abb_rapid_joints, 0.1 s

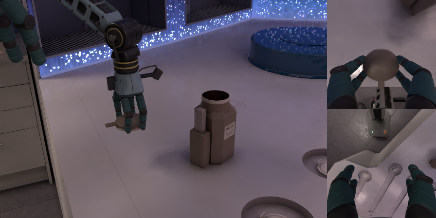R joints 122 5 -91 78 121 -98 -15, 408 52 396, 0 0 -100, 0 100 0, 112, tips 19 -66 131, 19 66 131, -19 66 131, -19 -66 131. L joints 21 107 -50 110 -83 59 -38, 331 500 107, 0 0 -100, 71 -71 0, 61, tips 20 37 130, 19 -40 131, -19 -39 131, -19 38 131. Torso joints 880. Camera 738 -213 517, -36 83 -42, 92 39 -3
T_ROB_R: MoveAbsJ [121.8,5.0,-91.4,78.1,120.8,-97.7,-15.1], vmax, fine, tool0;
T_ROB_R: g_MoveTo 111.7;
T_ROB_R: Set_thumb [18.6,-65.8,131.2];
T_ROB_R: Set_index [18.6,65.7,131.2];
T_ROB_R: Set_middle [-18.6,65.7,131.2];
T_ROB_R: Set_ring [-18.6,-65.7,131.2];
T_ROB_L: MoveAbsJ [21.1,107.3,-49.6,109.8,-82.9,59.2,-37.5], vmax, fine, tool0;
T_ROB_L: g_MoveTo 61.2;
T_ROB_L: Set_thumb [19.6,37.5,130.3];
T_ROB_L: Set_index [18.6,-39.9,131.0];
T_ROB_L: Set_middle [-18.6,-39.3,130.9];
T_ROB_L: Set_ring [-18.6,37.8,130.7];
Set_torso [879.7];

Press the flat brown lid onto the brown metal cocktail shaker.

T_ROB_L: MoveAbsJ [23.2,96.4,-35.1,98.9,-85.9,77.5,-39.8], vmax, fine, tool0;
T_ROB_L: g_MoveTo 46.5;
T_ROB_L: Set_thumb [18.7,5.5,121.9];
T_ROB_L: Set_index [18.6,9.0,113.2];
T_ROB_L: Set_middle [-18.6,9.8,112.0];
T_ROB_L: Set_ring [-18.6,-9.8,112.9];
